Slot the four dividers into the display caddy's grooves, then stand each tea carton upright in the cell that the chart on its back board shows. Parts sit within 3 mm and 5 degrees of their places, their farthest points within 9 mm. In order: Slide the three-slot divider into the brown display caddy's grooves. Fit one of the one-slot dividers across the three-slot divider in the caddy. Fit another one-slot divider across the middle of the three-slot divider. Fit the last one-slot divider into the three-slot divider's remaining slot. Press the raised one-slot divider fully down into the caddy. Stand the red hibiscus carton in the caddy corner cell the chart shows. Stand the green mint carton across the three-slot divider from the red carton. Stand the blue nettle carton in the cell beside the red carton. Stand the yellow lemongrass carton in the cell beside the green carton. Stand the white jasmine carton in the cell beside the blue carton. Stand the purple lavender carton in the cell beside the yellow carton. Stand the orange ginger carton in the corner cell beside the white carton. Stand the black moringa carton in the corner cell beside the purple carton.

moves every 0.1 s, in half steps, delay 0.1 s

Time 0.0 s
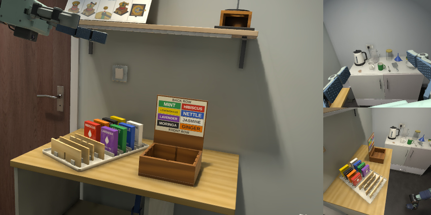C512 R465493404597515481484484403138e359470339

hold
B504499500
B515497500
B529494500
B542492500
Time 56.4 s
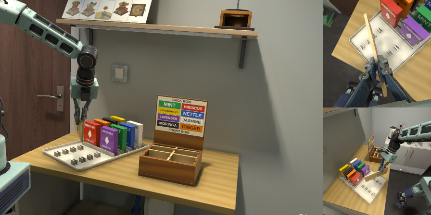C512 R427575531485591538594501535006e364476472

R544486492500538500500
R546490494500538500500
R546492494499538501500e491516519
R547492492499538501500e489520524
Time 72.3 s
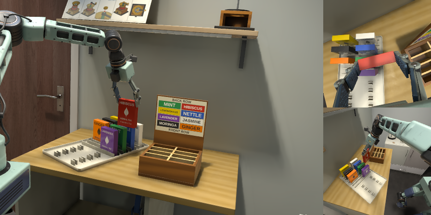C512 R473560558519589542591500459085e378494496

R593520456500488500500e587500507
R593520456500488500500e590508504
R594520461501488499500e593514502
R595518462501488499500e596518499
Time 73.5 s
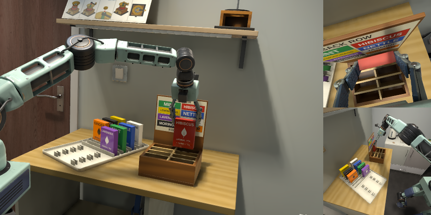C512 R533572537512589545596500473085e438510490

R514504495
hold
hold
hold
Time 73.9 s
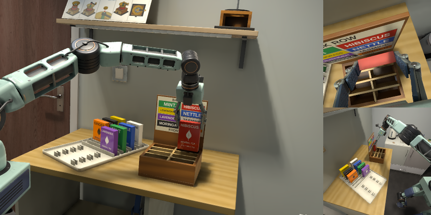C512 R535572536513588545596500473085e439511489

R501506504501500501500
R503514506
R501528504
R500540503501500501500
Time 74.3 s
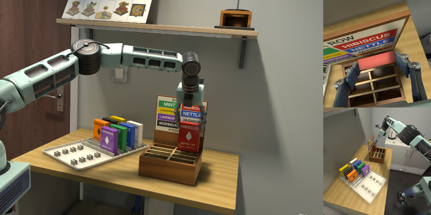C512 R536575537512588545596500473085e440513489

R499550501
R501552499
R500548500e498524513
R500544500
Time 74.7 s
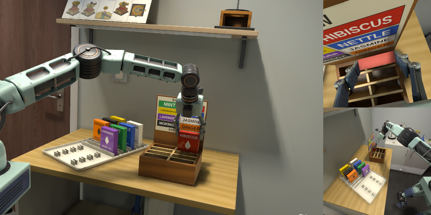C512 R536586537512588546596502473085e441517491

R500534500
R500520500
R499510499
hold
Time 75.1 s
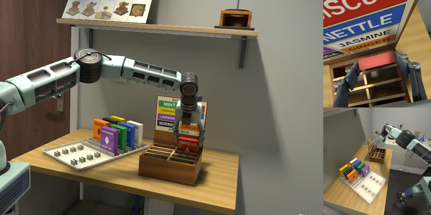C512 R536592537512588546596501473086e441519492

hold
hold
R500500500500500500513
hold
hold
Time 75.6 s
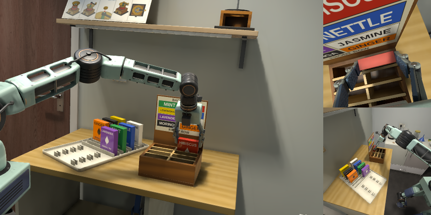C512 R536592537512588546596501473092e441519493

hold
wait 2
R500494500
R500482500
R499470501
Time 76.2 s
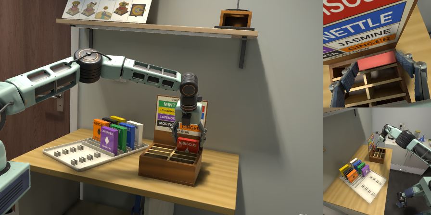C512 R536591537512588546596501473099e441518492

R493462501
R477466505
R451474512
R425486519500502500503
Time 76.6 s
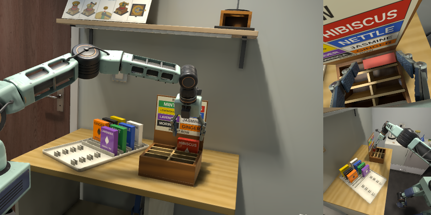C512 R532584538512588546596501473099e435513494

R410492520500504500500
R401496522499510501500
R401498525499518501500e388470528
R402498529497524500500
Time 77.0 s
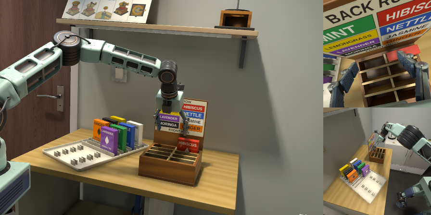C512 R512582542515588546594501467102e412504500

R403500533497524500500
R405500535499524499500
R408500538500524500500
R409498545499524501500e398510503
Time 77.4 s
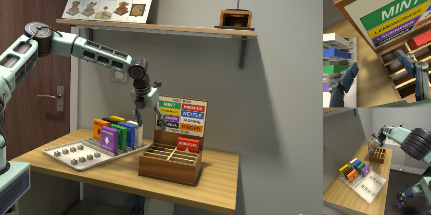C512 R491582549524588541586500450102e387501502

R411496548499520501500e406520504
R414498554500514500500
R416498557
R422500557
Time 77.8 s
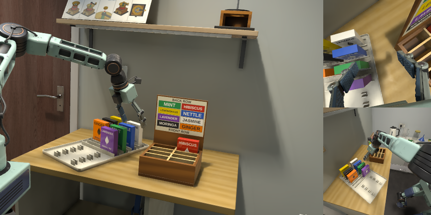C512 R471581560529588538579500439102e368505501

R426504556
R441510545
R460514528
R480510513
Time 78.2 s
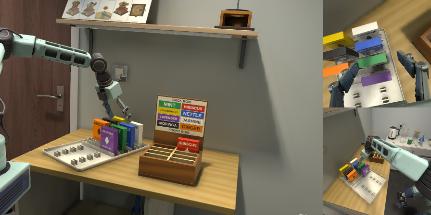C512 R456583571529588537579500439102e360508501

R493504504
hold
hold
hold
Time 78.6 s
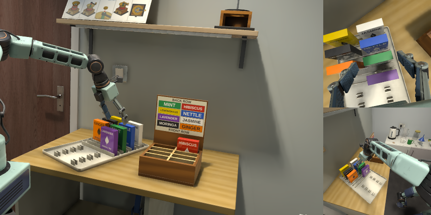C512 R455584572529588537579500439102e360508501

R500510500
R501520501
R504532504
R507540505499498501500e508522515
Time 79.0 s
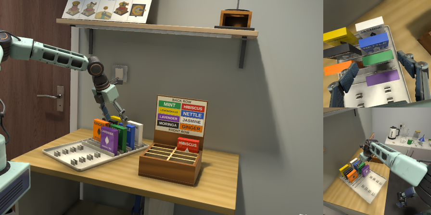C512 R455588572528588537579500439102e360510502

R507536505
R503524503
R500510500
R500502500
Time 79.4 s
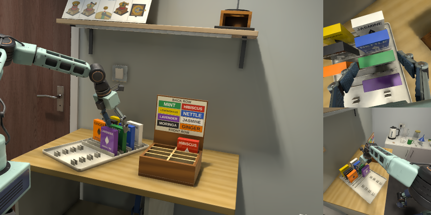C512 R456594573528589537580501440102e362513504

hold
R500500500500500500486
hold
hold
hold
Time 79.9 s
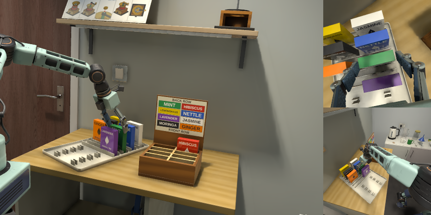C512 R456594573528589537580501439088e362513504

R500500500500500500496
hold
R500500500500500500496
hold
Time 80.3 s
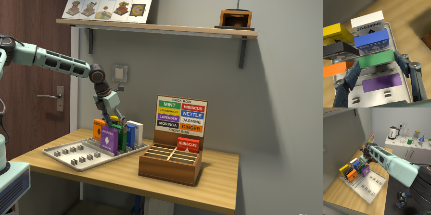C512 R456594573528589537580501439086e362513504

R500498500
R500488500
R500474500
R500454500
R506442497
